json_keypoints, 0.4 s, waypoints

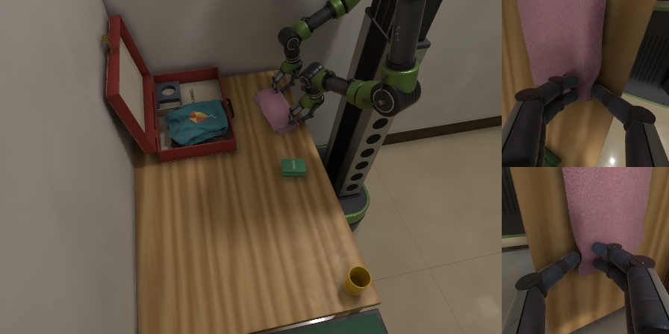R 209 -185 22, 40 10 -91, 91 7 41, 15, tips 0 -16 145, 12 16 147, -12 16 147. L 191 15 22, 41 -4 -91, -91 -7 -41, 16, tips 0 16 145, 12 -17 147, -12 -16 147. Base. Camera 591 953 1050, -13 -58 -80, -98 21 1
{"right": {"points": [160.7, -196.9, 131.3, 193.1, -185.8, 15.0, 224.9, -183.4, 29.3], "thumb": [0.0, -15.8, 144.9], "index": [11.5, 16.3, 146.9], "middle": [-11.5, 16.2, 147.0]}, "left": {"points": [141.1, 19.5, 131.6, 174.3, 13.6, 15.1, 207.0, 16.1, 29.8], "thumb": [0.0, 16.3, 145.1], "index": [11.5, -17.1, 147.1], "middle": [-11.5, -16.5, 147.0]}, "base": [0.0, 0.0, 0.000]}

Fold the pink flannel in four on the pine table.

{"right": {"points": [160.0, -196.7, 132.7, 185.6, -186.1, 13.3, 230.9, -182.8, 33.7], "thumb": [0.0, -27.8, 145.9], "index": [11.5, 21.4, 146.9], "middle": [-11.5, 21.7, 147.0]}, "left": {"points": [140.3, 19.7, 132.2, 166.2, 13.2, 12.4, 213.5, 16.7, 33.7], "thumb": [0.0, 30.1, 146.3], "index": [11.5, -21.3, 147.0], "middle": [-11.5, -21.5, 146.8]}, "base": [0.0, -0.2, 0.000]}
